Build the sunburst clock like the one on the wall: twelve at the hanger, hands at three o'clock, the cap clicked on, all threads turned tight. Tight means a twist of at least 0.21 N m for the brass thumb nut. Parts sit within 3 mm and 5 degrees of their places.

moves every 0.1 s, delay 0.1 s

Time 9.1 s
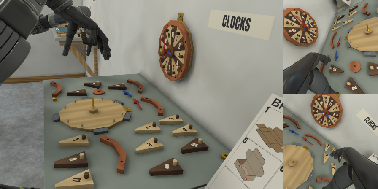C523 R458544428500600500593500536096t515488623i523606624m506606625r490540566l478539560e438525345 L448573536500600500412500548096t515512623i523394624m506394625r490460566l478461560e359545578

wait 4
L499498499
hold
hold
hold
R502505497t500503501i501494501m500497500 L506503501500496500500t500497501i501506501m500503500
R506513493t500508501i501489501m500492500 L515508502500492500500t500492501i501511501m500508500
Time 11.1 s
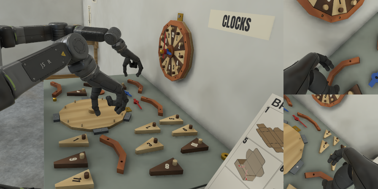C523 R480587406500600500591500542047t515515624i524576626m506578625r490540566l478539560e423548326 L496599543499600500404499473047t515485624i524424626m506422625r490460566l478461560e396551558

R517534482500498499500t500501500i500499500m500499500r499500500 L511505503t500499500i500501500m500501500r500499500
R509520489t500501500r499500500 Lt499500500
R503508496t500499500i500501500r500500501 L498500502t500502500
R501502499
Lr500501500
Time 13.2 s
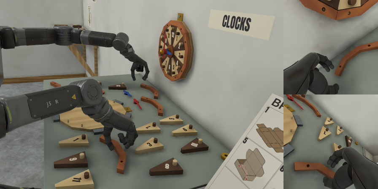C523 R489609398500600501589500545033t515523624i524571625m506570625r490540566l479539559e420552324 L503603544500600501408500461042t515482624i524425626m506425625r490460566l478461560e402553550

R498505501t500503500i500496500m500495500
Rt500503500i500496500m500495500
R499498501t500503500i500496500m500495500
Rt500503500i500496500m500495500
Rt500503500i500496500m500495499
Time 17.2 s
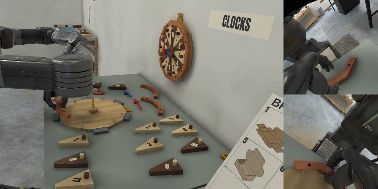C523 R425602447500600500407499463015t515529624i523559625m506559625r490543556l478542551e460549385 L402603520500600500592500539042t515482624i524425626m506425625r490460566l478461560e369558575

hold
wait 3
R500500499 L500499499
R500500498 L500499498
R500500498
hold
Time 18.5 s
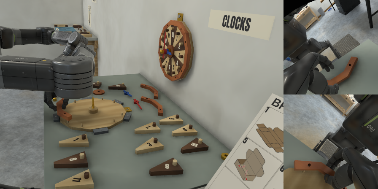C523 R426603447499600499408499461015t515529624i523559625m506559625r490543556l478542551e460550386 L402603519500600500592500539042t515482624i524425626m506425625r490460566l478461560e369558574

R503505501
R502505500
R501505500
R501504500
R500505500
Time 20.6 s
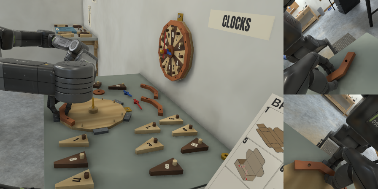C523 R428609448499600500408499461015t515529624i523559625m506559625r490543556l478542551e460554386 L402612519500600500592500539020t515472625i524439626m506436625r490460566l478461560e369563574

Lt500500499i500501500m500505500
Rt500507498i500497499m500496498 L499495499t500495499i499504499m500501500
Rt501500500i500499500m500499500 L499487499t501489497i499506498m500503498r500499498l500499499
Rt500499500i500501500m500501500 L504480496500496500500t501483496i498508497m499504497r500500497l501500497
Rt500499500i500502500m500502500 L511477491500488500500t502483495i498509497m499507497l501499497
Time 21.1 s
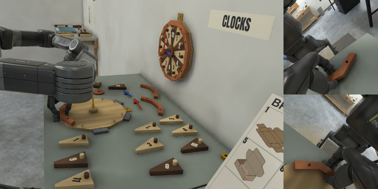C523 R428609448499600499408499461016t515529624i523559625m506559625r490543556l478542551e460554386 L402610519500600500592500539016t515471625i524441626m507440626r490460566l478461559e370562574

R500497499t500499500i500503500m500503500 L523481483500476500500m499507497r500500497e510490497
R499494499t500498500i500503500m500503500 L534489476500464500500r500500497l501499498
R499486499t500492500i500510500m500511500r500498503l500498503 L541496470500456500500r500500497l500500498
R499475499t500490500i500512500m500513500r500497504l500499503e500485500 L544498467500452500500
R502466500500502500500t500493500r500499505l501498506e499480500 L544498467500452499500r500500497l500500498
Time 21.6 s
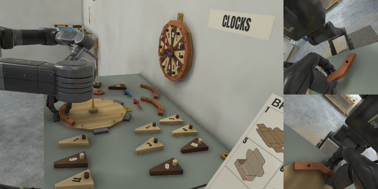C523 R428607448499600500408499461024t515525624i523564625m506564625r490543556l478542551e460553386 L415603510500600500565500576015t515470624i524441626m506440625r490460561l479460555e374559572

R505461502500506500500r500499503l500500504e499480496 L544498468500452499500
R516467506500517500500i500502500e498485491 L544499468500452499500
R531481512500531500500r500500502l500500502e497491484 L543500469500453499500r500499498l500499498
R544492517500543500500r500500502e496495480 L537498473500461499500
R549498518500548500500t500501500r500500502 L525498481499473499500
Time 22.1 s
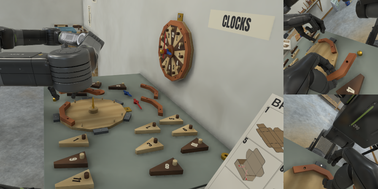C523 R435592451499600500401499483042t515518624i523575625m506575625r490540562l478540557e460544383 L438603495499600501489499599015t515470624i524441626m506440625r490460558l479460553e381558569

R550500519500551499500r500500502l501500501 L513499489499485499500r499499499l500499499
R549500520500551499500r500500502e497499486
R549500520500551499500r500500502e497497488
R550499520500551499500l500499501e497493491 Lr500499499
R551499520500551499500r500500501e497492493
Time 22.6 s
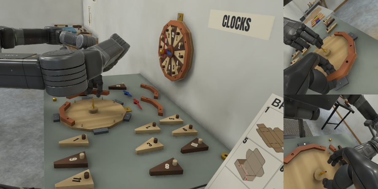C523 R460591460499600499423500563041t515519624i523575625m506575625r490540565l479540559e458544375 L445603489499600500464500593015t515470624i524441626m506440625r490459557l478458551e384556567

R551500520500551499500e498490498
R550501520500552499500e499487503
R550499521500551498500e500482511
R550499522500551498500e500477519
R549499521500551499500e501473529
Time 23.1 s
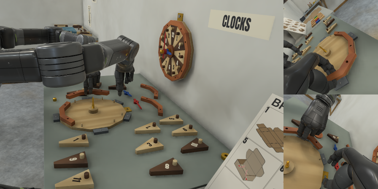C523 R485592470499600499500501600041t515519624i523575625m506575625r490540566l478539560e457538376 L445603489500600500464500593015t515470624i524441626m506440625r490458556l478458551e383556567

R549500521500551499500e500473540
R550501521500551499500e499477550 L499500500
R548504521500546498500e499487556
R544511519499539498500e499501556
R536519515499526499500e500514548 Le500500500
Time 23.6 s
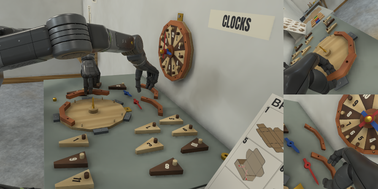C523 R510592480498600500575501566041t515519624i523575625m506575625r490540566l478539560e457527395 L445603490500600500464500593015t515470624i524441626m506440625r490458556l478458551e383556567

R526526510499513499500
R517523506
R509518503
R504509502
hold
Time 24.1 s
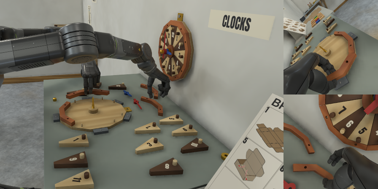C523 R523602485499600499589501546041t515519624i523575625m506575625r490540566l478539560e458535411 L445603490500600499464500593015t515470624i524441626m506440625r490458556l478458551e383556567

hold
hold
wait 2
L500500498499497501500
L501501496497495502500
L502503494498495502500
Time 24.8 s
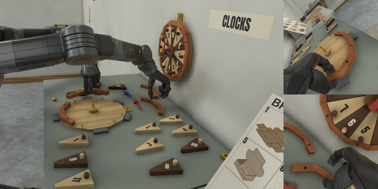C523 R524603486499600499589501546041t515519624i523575625m506575625r490540566l478539560e458536411 L445603489499600499463501593015t515470624i524441626m506440625r490458556l478458551e383556567

L502504494499498501500
L501504495
L500505496
L500505497
L500504498
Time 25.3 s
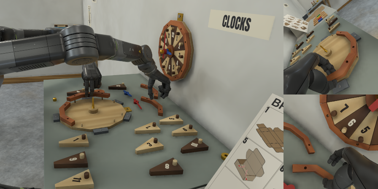C523 R524603486499600499589501546041t515519624i523575625m506575625r490540566l478539560e458536411 L446605487497600497459502591015t515470624i524441626m506440625r490458556l478458551e385558566

L500504499
L499505499
L499506500
L499505500
L499503500
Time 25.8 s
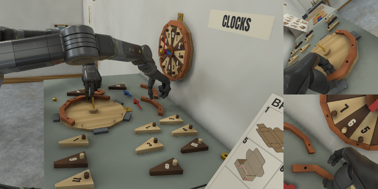C523 R524603486499600499589501546041t515519624i523575625m506575625r490540566l478539560e458536411 L446608487497600497459502591015t515470624i524441626m506440625r490458556l478458551e385560566

hold
hold
R499505499501500500500t500505500i500495500m500495500
R498511499
R498516499i500495500 Lt501485496i499510496r500499500
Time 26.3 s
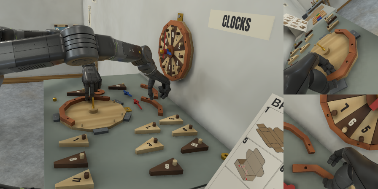C523 R524605486499600500589501546037t515521624i523573625m506573625r490540566l478539560e458536411 L446609487498600497459502591015t515470624i524441626m506440625r490458556l478458551e385560566

R498516499t500504500i500495500m500495500
R498514499500501499500t500504500i500495500m500495500
R499509499t500504500i500495500e502511500
R499504500t500504500i500495500m500495500
Rt500504500i500495500m500495500
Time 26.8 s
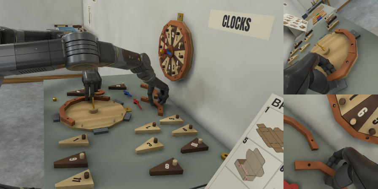C523 R523611486500600500589500546024t515527624i523565625m506566625r490540566l478539560e458540411 L446609487498600497459502591015t515470625i525441626m506440625r490457556l478458551e385560566

Rt500504500i500495500m500495500
Rt500504500i500495500m500495500
R499498499t500501500i500499500m500499500
Rt500507498i500498499m500498499r500500499l501500499
Rt501512496i499496498m500496498r500500497l501500497
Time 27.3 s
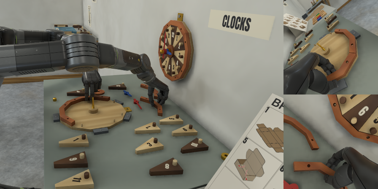C523 R523612486500600500589500546017t515529625i524561626m506561626r490540566l478539560e459541411 L446609487497600497459502591015t515470625i525441626m506440625r490457556l478458551e385560566

R499498499t501515495i499493497m499494497
Rr500500497
Ri499492498m499492497r500500497l501500497
Rm500493497
Rr500500497
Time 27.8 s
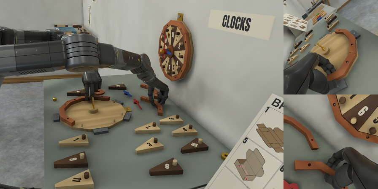C523 R523612485500600500589500546015t515531624i524560625m506561625r490540561l479539555e459541411 L446609487497600497459502591015t515470625i525441626m506440625r490457556l478458551e385560566

Rt501514496r500500497l500500498
R498494499 Lt501492498i499505498m500503498
R498487499 L499498499t500499500i500501500m500501500
R492482497r500501498l500501499 Lt500501500i500499500m500499500
R480484492500501500500 Lt500502500i500498500m500498500
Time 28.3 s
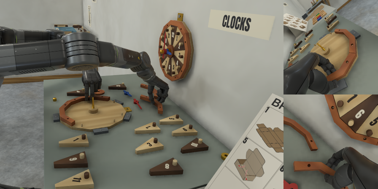C523 R523609485500600500589500546015t515531624i524560626m506561625r490540558l479539553e459540410 L446609487497600497459502591017t515471625i525441626m506439625r490457556l478458551e385560566

R463487486500502500500e497471476 L499497499t500502500i500498500m500498500e501496500
R448490479500504500500r499501499l500501499e495467469 L499495499t500502500i500497500m500497500e501495500
R439491476500505501500e496477465 L499490500t500507500i500490500m500492500r500501502l501502502
R437491475500505501500e496485464 L499485501500499500500t500505500i499491500m500492500r500502506l501503503
R446493479500504501500r500502499l500501499e496489474 L496481508500496500500t500503499r500501505l500502506
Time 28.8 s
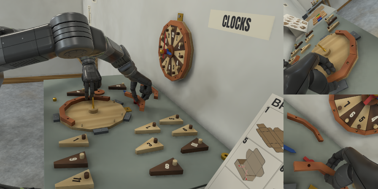C523 R501603477500600501591499540015t515531624i524560626m506561625r490541557l478541552e457527397 L446606487498600497459502591028t515476625i525434626m506433625r490458557l479459552e385558566

R462494485500503500500 L491480520501490500500r500501503
R479498492 L485481535501484499500r500500502l500500503
L481479547501480499500r500500502l501500502
L479477553501477499500r500500502
R499498500 L478476554502476500500r500500502l500500502
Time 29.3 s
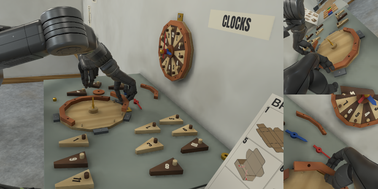C523 R488602472501600501593499537015t515531624i524560626m506561625r490543556l478542551e456524389 L440597502499600498439501579033t515477624i524429626m506429625r490459563l479461558e372553574

L478476552502476500500r500500502
L479477550502477500500l500500501e450490510
L483481541502481500500r500501501e460491506
L488487528501487501500r500501501
L494493513501493501500
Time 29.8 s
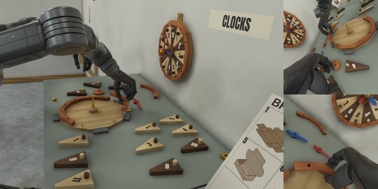C523 R488602472500600501593499537015t515531624i524560626m506561625r490543556l478542551e456524389 L430586526500600500414500551033t515478624i524429626m506429625r490459565l478461559e346548581

hold
hold
L499499498
hold
R499499499500501500500
R498501498
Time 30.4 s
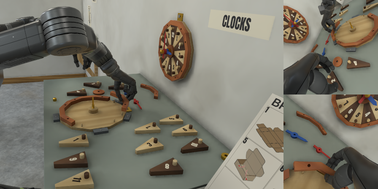C523 R488602472500600501593500537015t515531624i524560626m506561625r490543556l478542551e456524389 L429585529500600500412499547033t515478624i524429626m506429625r490460566l479461559e343547581

R498502498501501500500
R497503497501501500500
R497503497501502499500
R496504496
R495504496
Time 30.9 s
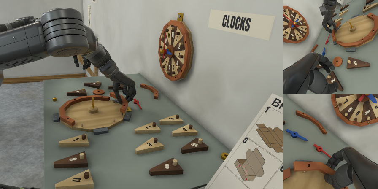C523 R487603471501600501594499535015t515531624i524560626m506561625r490543556l478542551e456525388 L429585529500600501412499547033t515478624i524429626m506429625r490460566l479461559e343547581

R495504497t502514496i498492497
R496505498
R498505498
R498505498
R499504499
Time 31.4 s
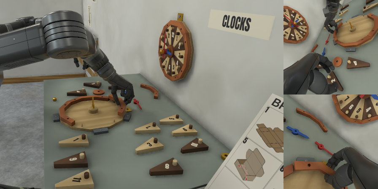C523 R485606470501600502594498535015t515531624i523560625m506560625r490543556l478542551e456526388 L429585529500600500412499547033t515478624i524429626m506429625r490460566l479461559e343547581

R499505499e500499504
R499505499e501502503
R499505499e501502500
hold
hold
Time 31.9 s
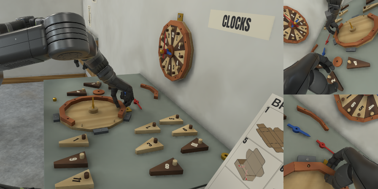C523 R485608470501600501594498535015t515531624i523560625m506560625r490543556l478542551e457527389 L429585529500600500412499547033t515478624i524429626m506429625r490460566l479461559e343547581

hold
hold
Rt502511497i500494498m500495498 L508500499500498499500t500498500i500501499m500501500
Rt501504499i500498499m500498499 L518502499499495499500i500503499
R500499499t500499500i500501500m500501500 L537507499499489498500t501493499i499505499m500504499r500500498l500500498
Rt500499500i499501500m500501500 L554510498499483497500t501500500i499500500m500501500r500500501l501500500
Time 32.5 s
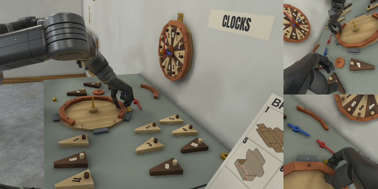C523 R485609470501600502594498535016t515530624i524560625m507561625r490543556l478542551e457527389 L434586529500600500410501543030t515476624i524431625m506430625r490460566l479461559e345547581

R500496499t500498500i499502500m500502500 L565512497499480496500t501495500i500502500m500503500r500500499l500500499
R499493498t500498500i500502500m500502500 L567512497500480496500t500502501i501498501m500499501r500500501l500500501
R499486497t500494500i500507500m500507500r500499501l500499501 L567512498500479496500m500499500l500500501e554502481
R498482493t500495500i501507500r500499502 L568512498500479495500i500498500e555502476
R496485479500498500500t500497500m500505500r500498506l501498505 L568511498500479495500e553504472
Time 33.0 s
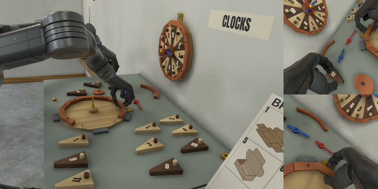C523 R485607470501600502594499535023t515527624i523564625m507564625r490543556l478542551e456526388 L463592528505600499401505515027t515474624i524432626m506432625r490460565l478461559e370549575

R494491462500497500500r500499504l501499504 L568511497501479495500e553507466
R492496445500496501500r500497504l501499506e488507441 L568512497501479495500e554508459
R491497437500496501500r500498503e482514432 L568512497502479495500t500501500e553509452
R491498436500496500500r500499503l500499504e477522429 L564512497502480495500e550509447
R491497440499496500500r500500502l500500502e471523433 L559510498502481496500
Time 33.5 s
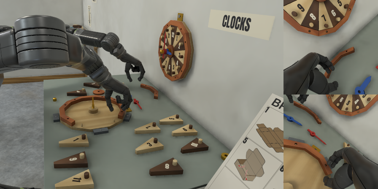C523 R482603447500600502592499540031t515524624i524569625m507569625r490539563l479539558e451526366 L501599527512599503404512477029t515475624i524431625m506431625r490460566l479461560e396552557

R491496440499496500500r500500502l500500501e464526436 L546508499501485496500
R490496439499496501500r500501502e456532436 L532505500501489497500
R489496436499496500500e447532440 L516501502
R489497435499496500500
R490496435499495500500
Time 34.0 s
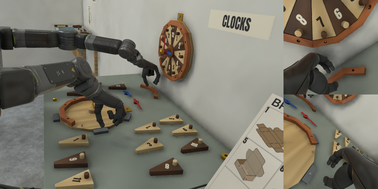C523 R478602419500600501589499545031t515524624i524569625m507569625r490540566l478539559e432541333 L518603527514599507410516459030t515476624i524431625m506431625r490460566l479461560e412555534

R490496436499495501500
R490497435499496501500
R490497435499496500500
R490497436499496500500e446535490 L499499500
R490496439499495500500e455530496 L499499500
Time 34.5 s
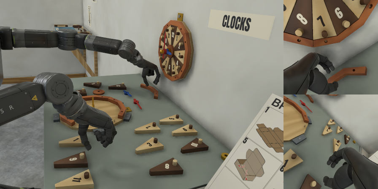C523 R473600383500600501585500552031t515524624i524569625m507569625r490540566l478539559e400559316 L519603527515599507410517459030t515476624i524431625m506431625r490460566l479461560e412555534

R492497451499496500500e467522499
R495498468e481511500
R498498485499499500500
R499498495
hold
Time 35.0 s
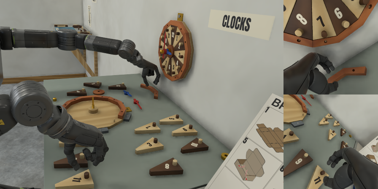C523 R471599365500600500583500556031t515524624i524569625m507569625r490540566l478539559e385569315 L519603527515599507410517459030t515476624i524431625m506431625r490460566l479461560e412555534

hold
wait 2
R499499502 L499499501
R499499503 L499499502
hold
hold
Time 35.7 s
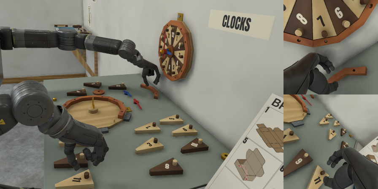C523 R471600366500600500583500556031t515524624i524569625m507569625r490540566l478539559e385569315 L519603527515599507410517459030t515476624i524431625m506431625r490460566l479461560e412555534

hold
L501500502500499499500
L504503503
L505506503
L505508503
L503509502
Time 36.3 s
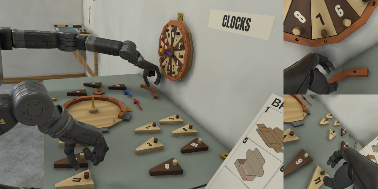C523 R471600366500600500583500556031t515524624i524569625m507569625r490540566l478539559e385569315 L520604528516598507411517459030t515476624i524431625m506431625r490460566l479461560e413556532

L501510501
L499511501
L499511502
L499508501
L499504500
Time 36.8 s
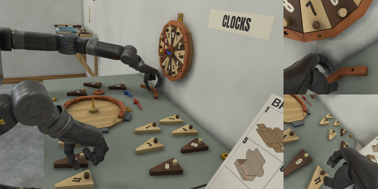C523 R471600366500600500583500556031t515524624i524569625m507569625r490540566l479539559e385569315 L521610529516598507411517458030t515476624i524431625m506431625r490460566l479461560e414559530

L499502500m501498500
hold
Lm501498501
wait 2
L500499501t500495500i500504500m500506500
hold
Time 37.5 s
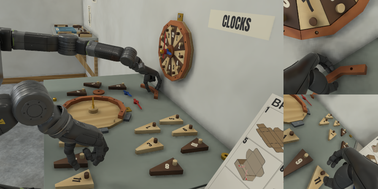C523 R471600366500600500583500556031t515524624i524569625m507569625r490540566l478539559e385569315 L521611529516598507411518458030t515476624i524431625m507430626r490460566l479461560e414560530

L500500501i500504500m499506499
Lt500496500i500505500m499506499
Lt500496500m500506500
Li500505500
L499499501t500501500i500505500m500499500
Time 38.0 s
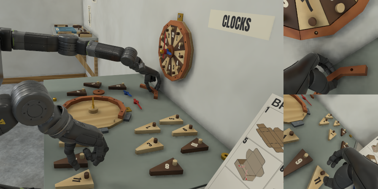C523 R471600366500600500583500556031t515524624i524569625m507569625r490540566l478539559e385569315 L522611529516598507411517459018t515470625i524437625m506438626r490460566l479461560e414560529

Lt500496499i500502500m500503499
Lt500490497i499503498m499505497r500500498l500500498
L498497500t501484496i499505498m499508497r500500497l501500497
L496492500t501484496i499506498
L491482497t501485496r500500497l501499497
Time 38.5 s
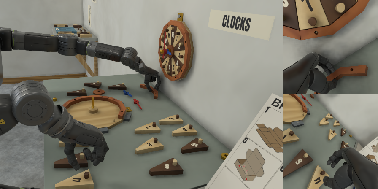C523 R471600366500600500583500556031t515524624i524569625m507569625r490540566l478539559e385569315 L521611529516599507411517459016t515469624i524439625m506439626r490460564l479461558e414560529

L482472491500502499500i499507498r500500497
L474470480500507500500m500508497l500500498e485482532
L469478465500515500500r500500497l500500498e484485530
L468488450500523501500e486491523
L469495442500528501500r500499497l500499498e489498517
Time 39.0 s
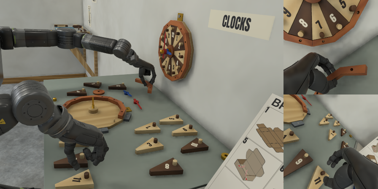C523 R471599366500600500583500556031t515524624i524569625m507569625r490540566l479539559e385569315 L513601521517598506407518467015t515469625i524439625m506439626r491460560l479461555e408554541

L470499439499530501500e493501511
L470500438499531501500e496501506
L469499437499531500500r499499499l500499498e499501501
L469499437499531500500e502501497
L470499438499531500500
